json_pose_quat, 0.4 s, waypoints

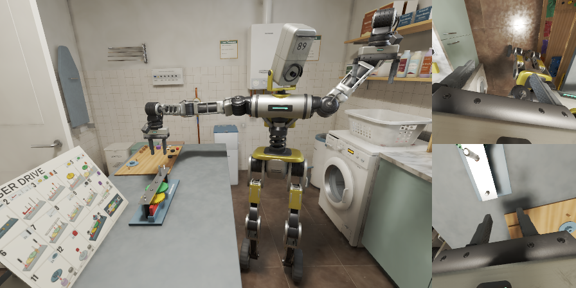R 393 -545 159, 0 0 -100, 27 -96 0, 49. L 229 332 466, 0 0 -100, 0 -100 0, 110. Base. Camera 1208 17 507, -90 -30 -32, -30 95 -3
{"right": {"position": [0.393, -0.545, 0.159], "rotation": [0.002, 0.991, 0.137, 0.002], "gripper": 0.049}, "left": {"position": [0.229, 0.332, 0.466], "rotation": [0.000, -1.000, -0.001, -0.001], "gripper": 0.110}, "base": [0.000, 0.000, 0.000]}

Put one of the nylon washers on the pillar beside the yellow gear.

{"right": {"position": [0.257, -0.611, 0.159], "rotation": [0.000, 0.990, 0.138, 0.000]}}
